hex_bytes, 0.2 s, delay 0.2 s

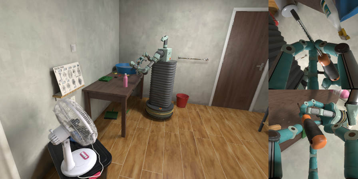R 104 429 2580, -51 61 -61, -42 -79 -44, 52, tips 0 -34 147, 29 17 147, -29 17 147. L 73 524 2529, 41 46 79, -87 -5 48, 0, tips 0 12 145, 5 -3 143, -4 -3 145. Base. Camera 1443, 1 35 94, 100 -4 0

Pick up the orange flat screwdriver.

800800800800800800B7680081F8007DE7F37FF8227EC7FF800800800800800800B87800800800800800800800800800800800800
